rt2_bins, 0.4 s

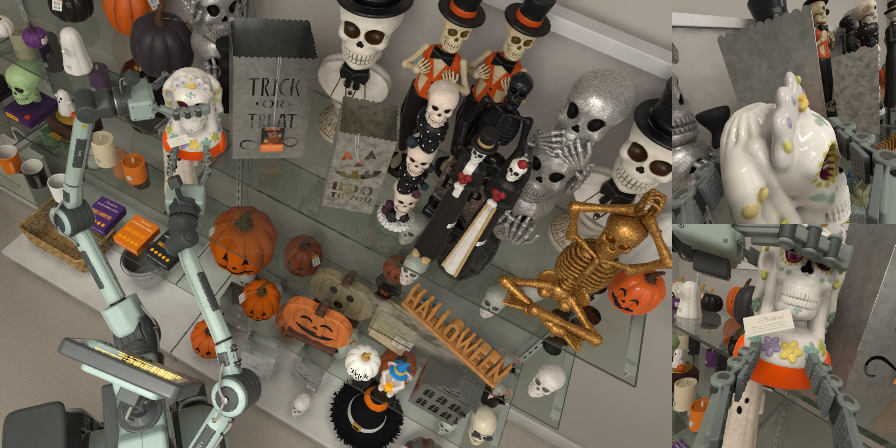R 276 461 1444, 23 97 7, 97 -23 0, 59. L 317 529 1569, 100 6 0, 6 -100 -1, 99. Camera 193 -443 2412, 30 52 -80, 94 -30 16

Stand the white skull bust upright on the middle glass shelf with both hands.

0 125 126 139 128 128 128 127 124 122 139 127 129 128 58
